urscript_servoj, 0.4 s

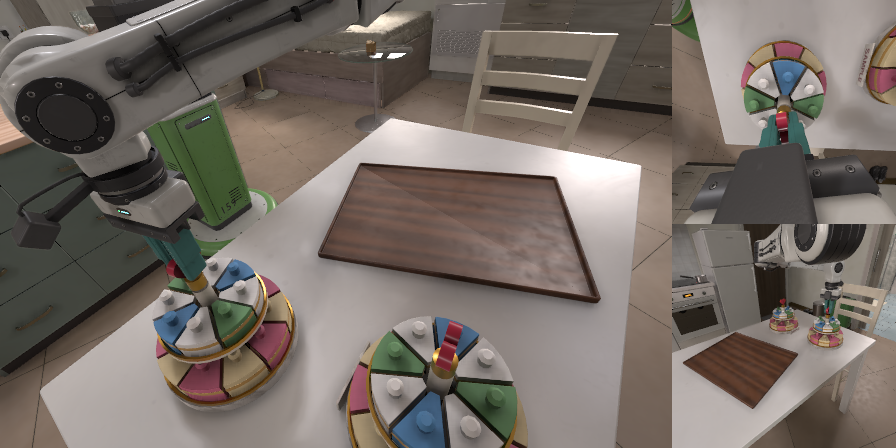R joints 6 83 102 102 -81 -80 146, 557 -372 201, 0 0 -100, 97 25 0, 16. Torso joints 490. Base. Camera 894 -450 484, -50 56 -66, 80 60 -10
servoj([0.1115, 1.4571, 1.7822, 1.7752, -1.4129, -1.3884, 2.5493])
rq_move(213)
set_torso([0.490])
set_base([0.000, 0.000, 0.0000])

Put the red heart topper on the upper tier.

servoj([0.1166, 1.4768, 1.8031, 1.7740, -1.4271, -1.3628, 2.8177])
rq_move(97)
